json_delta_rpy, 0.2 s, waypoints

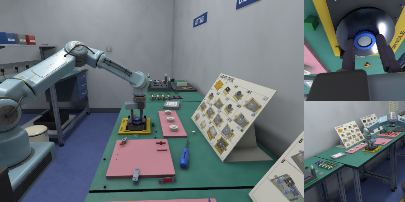R 385 -462 864, 1 1 -100, -19 98 0, 35. Base. Camera -508 -496 1219, 96 -3 -29, -3 -100 0

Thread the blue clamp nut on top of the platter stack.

{"arm": {"position": {"x": -11.9, "y": 0.5, "z": -6.0}, "rotation": {"roll": -0.2, "pitch": 1.1, "yaw": -28.0}, "grip": 0.36}}
